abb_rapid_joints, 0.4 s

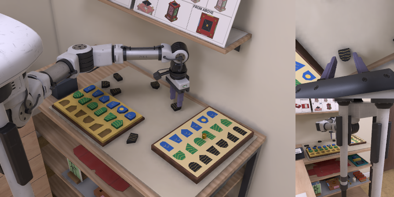R joints -14 83 87 70 -82 -90 -23, 829 -223 852, 0 0 -100, 53 85 0, 46. Torso joints 640. Base. Camera -192 -720 1722, 68 42 -61, 53 -85 1
MoveAbsJ [-14.2,83.2,87.3,69.8,-82.5,-90.0,-23.2], vmax, fine, tool0;
g_MoveTo 46.0;
Set_torso [639.7];
Set_base [0.0,0.0,0.0];

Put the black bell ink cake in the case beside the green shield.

MoveAbsJ [-14.0,82.9,87.5,69.4,-82.4,-89.9,-22.9], vmax, fine, tool0;
Set_base [-0.2,0.0,0.0];
